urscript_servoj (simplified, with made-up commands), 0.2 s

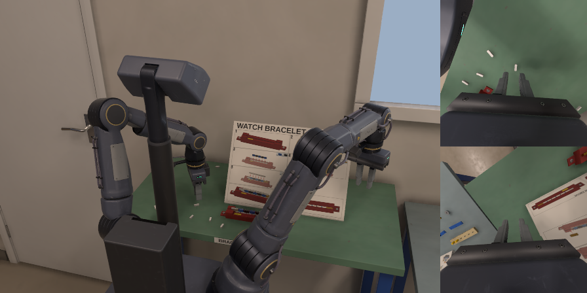R joints 32 8 7 77 -19 87 -1, 383 -473 180, 0 0 -100, 41 91 0, 23. L joints -33 21 -5 111 -18 59 -20, 371 75 52, 0 0 -100, 86 51 0, 23. Torso joints 484. Base. Camera -766 -379 887, 84 27 -47, 29 -96 -3
right: servoj([0.5539, 0.1348, 0.1199, 1.3413, -0.3296, 1.5118, -0.0229])
right: rq_move(202)
left: servoj([-0.5826, 0.3657, -0.0898, 1.9332, -0.3202, 1.0312, -0.3478])
left: rq_move(201)
set_torso([0.484])
set_base([0.000, 0.000, 0.0000])

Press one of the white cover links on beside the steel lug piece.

left: servoj([-0.5658, 0.3846, -0.1044, 1.9519, -0.3278, 0.9965, -0.3366])
